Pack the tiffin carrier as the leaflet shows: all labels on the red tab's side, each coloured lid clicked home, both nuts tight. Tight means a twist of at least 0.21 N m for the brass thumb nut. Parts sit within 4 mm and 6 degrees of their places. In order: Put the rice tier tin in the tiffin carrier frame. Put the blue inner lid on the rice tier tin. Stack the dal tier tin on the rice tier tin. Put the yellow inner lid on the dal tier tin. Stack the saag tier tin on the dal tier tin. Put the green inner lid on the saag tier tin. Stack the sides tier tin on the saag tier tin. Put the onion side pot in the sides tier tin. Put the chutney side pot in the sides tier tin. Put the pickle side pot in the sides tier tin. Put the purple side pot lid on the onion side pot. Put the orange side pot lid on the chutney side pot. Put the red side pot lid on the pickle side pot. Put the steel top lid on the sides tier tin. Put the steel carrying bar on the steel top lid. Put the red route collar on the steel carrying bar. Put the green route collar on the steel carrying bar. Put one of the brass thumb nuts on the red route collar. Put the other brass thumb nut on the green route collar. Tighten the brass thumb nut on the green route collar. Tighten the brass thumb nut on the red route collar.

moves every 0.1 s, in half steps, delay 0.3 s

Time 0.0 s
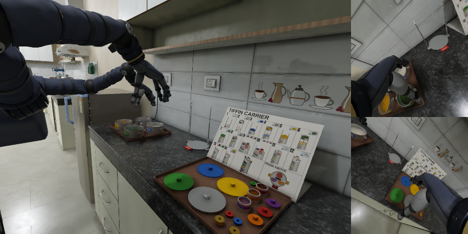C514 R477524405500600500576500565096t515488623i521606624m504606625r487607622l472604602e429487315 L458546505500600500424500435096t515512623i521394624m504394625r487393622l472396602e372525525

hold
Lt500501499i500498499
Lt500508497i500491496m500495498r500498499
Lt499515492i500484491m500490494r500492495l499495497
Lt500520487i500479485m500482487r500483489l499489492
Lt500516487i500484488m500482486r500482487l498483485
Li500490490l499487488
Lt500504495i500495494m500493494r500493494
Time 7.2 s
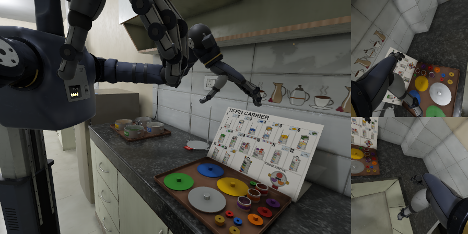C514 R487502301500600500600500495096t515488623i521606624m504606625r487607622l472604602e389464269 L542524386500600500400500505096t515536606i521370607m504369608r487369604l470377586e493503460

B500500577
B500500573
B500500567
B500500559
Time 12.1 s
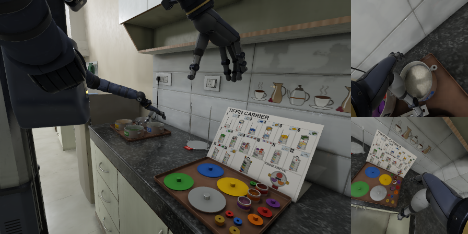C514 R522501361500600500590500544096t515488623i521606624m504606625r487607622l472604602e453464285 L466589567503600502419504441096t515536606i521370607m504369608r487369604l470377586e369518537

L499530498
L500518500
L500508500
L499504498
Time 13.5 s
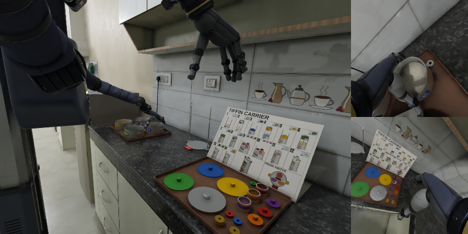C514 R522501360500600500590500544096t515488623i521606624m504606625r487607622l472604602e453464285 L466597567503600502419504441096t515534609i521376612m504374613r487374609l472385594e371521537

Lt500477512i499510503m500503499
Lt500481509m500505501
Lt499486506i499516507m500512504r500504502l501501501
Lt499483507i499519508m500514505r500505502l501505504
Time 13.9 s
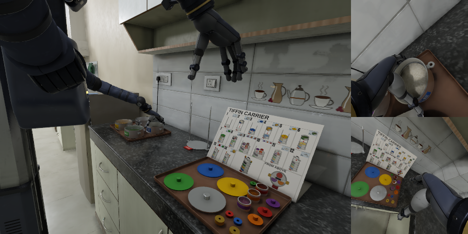C514 R523502361500600500590500544096t515488623i521606624m504606625r487607622l472604602e453464285 L466597567503600502419504441096t516532611i521381616m504382618r487384616l471389597e371521537

Lt498482507i499520508
Lt498481507m501513504r501505502
hold
Lt498481506i499521507m501514503
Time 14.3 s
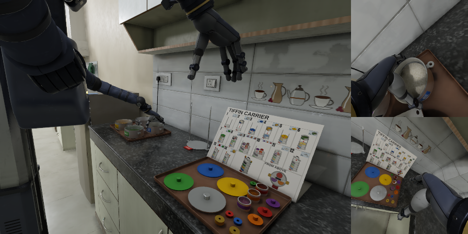C514 R522501360500600500590500544096t515488623i521606624m504606625r487607622l472604602e453464285 L466597567504600503419505441096t516524616i521382617m503383618r487385617l472389597e371521537

hold
hold
L500488500
L500468500t496484505i499522507r501505502
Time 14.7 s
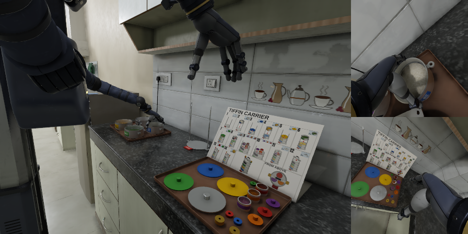C514 R522501360500600500590500544096t515488623i521606624m504606625r487607622l472604602e453464285 L466597567504600503419505441096t516522617i522382617m504383619r487386617l472392600e371521537

L502436499
L503408497
L508390492t496485505m501515504r501506502
L513388486
L522392481
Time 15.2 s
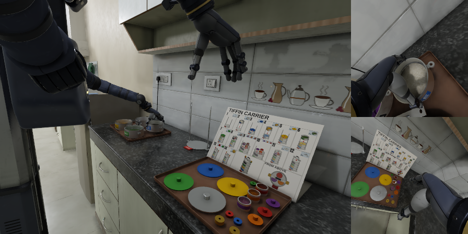C514 R523501361500600500590500544096t515488623i521606624m504606625r487607622l472604602e453464285 L466591567503600502419504441096t516522617i522382617m504383619r487386617l472392600e369518538

L531396477500498500500t496486504i498522507
L541402468
L547408460e543490506
L553414454e558490507
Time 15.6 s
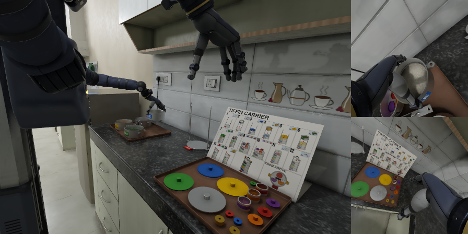C514 R522501361500600500590500544096t515488623i521606624m504606625r487607622l472604602e453464286 L469568564503600503419504441096t516523617i522383617m504384620r487386618l472392600e368512538

L559420450
L565428444
L571436443i498523507m500516503r502507502
L572444440
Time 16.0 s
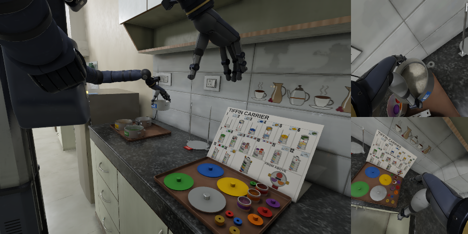C514 R522501361500600500590500544096t515488623i521606624m504606625r487607622l472604602e453464285 L478549557503600503420504440096t516522617i522383617m504384620r487386618l472392600e376510540

L575450435
L577456433
L579462432501498498500i498524507m501516503e590484475
L579468432e591482468
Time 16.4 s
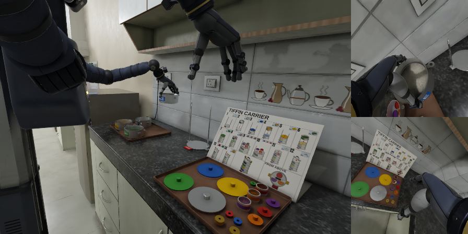C514 R523501361500600500590500544096t515488623i521606624m504606625r487607622l472604602e453464286 L493536545503600502420504441096t516522617i522383617m504384620r487386618l472392600e394510539

L580472432e589480462
L582478431
L582482431
L582490429
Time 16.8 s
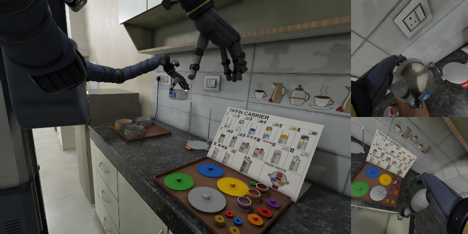C514 R523501361500600500590500544096t515488623i521606624m504606625r487607622l472604602e453464286 L510528530504600503420505440096t516522617i522383617m504384620r488386618l472392600e414507533

L578496430
L568506439
L553518454t496487504i498525507r502507503
L528540475
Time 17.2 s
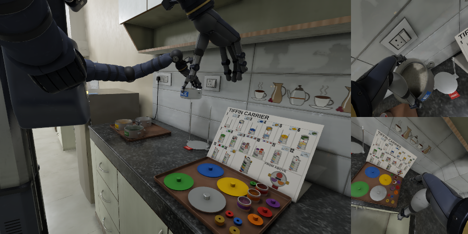C514 R523502361500600500590500544096t515488623i521606624m504606625r487607622l472604602e453464286 L528525516504600503420505440096t516522617i522383617m504384620r488387618l472392600e433504522

L508558492e501522498
L499552502r502509503
L497534503
L498516501
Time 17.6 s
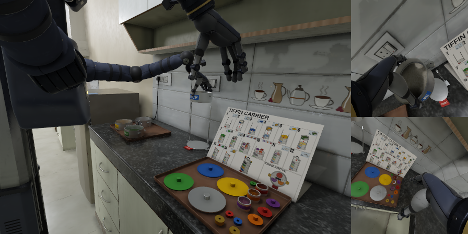C514 R523502360500600500590500544096t515488623i521606624m504606625r487607622l472604602e453464286 L539529505504600503420505440096t516522617i522383617m504384620r488387618l472392600e443505512

L499506496
hold
L499498498
L498498501500498500500
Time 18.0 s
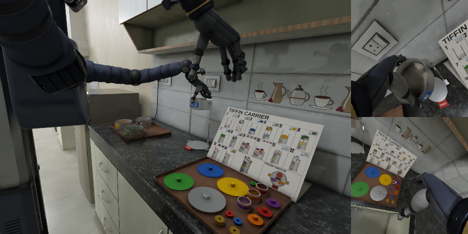C514 R523501361500600500590500544096t515488623i521606624m504606625r487607622l472604602e453464286 L539538506504600503420505440096t517522617i522383617m504384620r488387618l472392600e442508513

hold
hold
hold
hold
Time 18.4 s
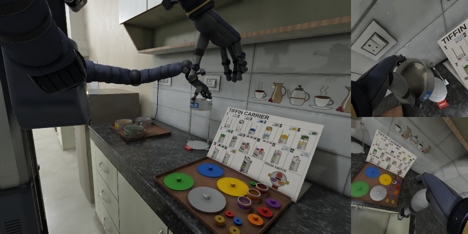C514 R523502361500600500590500544096t515488623i521606624m504606625r487607622l472604602e453464286 L539539506504600503421505439096t517522617i522383617m504384620r488387618l472392600e442509513

hold
L498494501
Lt495486505i498526508r502508503
hold
L498496499
hold
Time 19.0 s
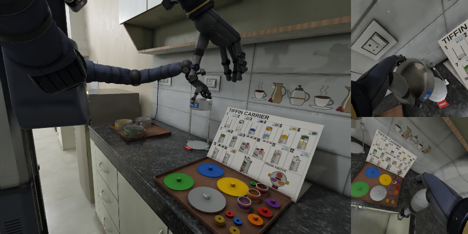C514 R523502361500600500590500544096t515488623i521606624m504606625r487607622l472604602e453464286 L539538506504600503421505439096t517523617i522383617m504384620r488387618l472392600e442508513

hold
L498502501502502499500
L498508501504502499500
L498512501
L500514500
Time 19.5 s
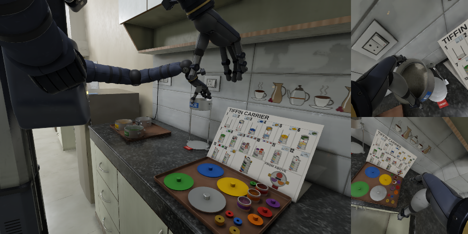C514 R523502361500600500590500544096t515488623i521606624m504606625r487607622l472604602e453464286 L539538506504600503421505439096t516524617i522384618m504385620r488387619l472392600e442508513

L500516500
L499514498
L498506499
hold
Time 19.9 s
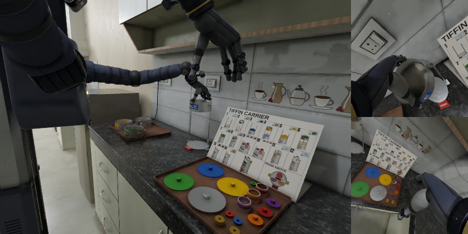C514 R523502361500600500590500544096t515488623i521606624m504606625r487607622l472604602e453464286 L539541506505600505420506440096t516524617i522384618m504385620r488387619l472392600e441510514

hold
hold
L500512500
L500530500
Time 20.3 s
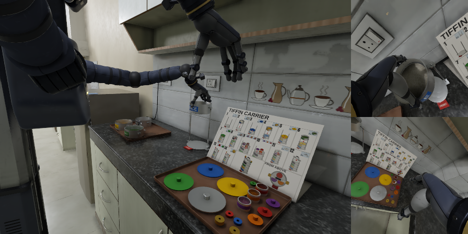C514 R523502361500600500590500544096t515488623i521606624m504606625r487607622l472604602e453464286 L539543506505600505420506440096t516524617i522384618m504385620r488387619l472392600e441511514

L499554498m501515503r503509503
L498572501
L498586501
L498588501e494536493
